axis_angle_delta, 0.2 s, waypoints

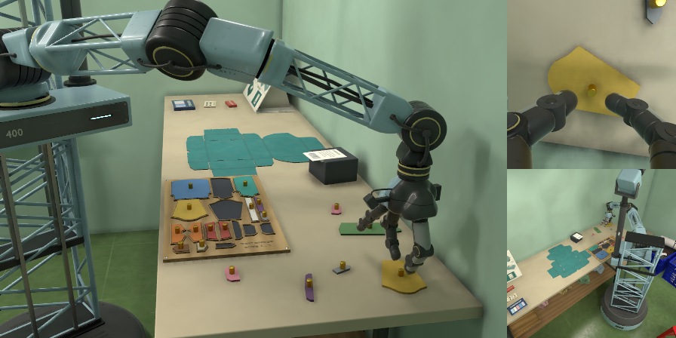R 852 458 43, 0 -1 -100, -91 42 0, 29, tips 0 -27 176, 30 125 157, 0 25 178, -30 125 157. Base. Camera 1325 -372 582, -70 62 -36, 66 75 0

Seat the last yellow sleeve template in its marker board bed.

position: 0.0 0.0 -0.1; rotation: 0.28 -0.95 0.11 0.3; gripper: 3.0; thumb: 0.0 0.0 0.0; index: 0.0 -0.1 0.1; middle: 0.0 0.0 0.0; ring: 0.0 -0.1 0.0
base: 0.0 0.0 0.0
